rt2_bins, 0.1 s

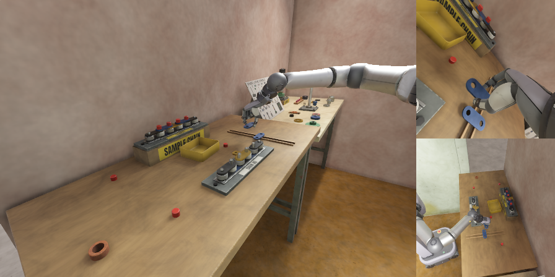R 548 -311 82, 1 0 -100, 97 -26 0, 15, tips 13 20 104, 12 57 105, 6 38 53, -8 35 48. Base. Camera 376 466 340, 41 -83 -38, -91 -42 -6

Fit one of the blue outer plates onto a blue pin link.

0 124 146 128 128 129 128 254 128 128 128 128 128 128 128 128 128 128 129 127 128 128 128
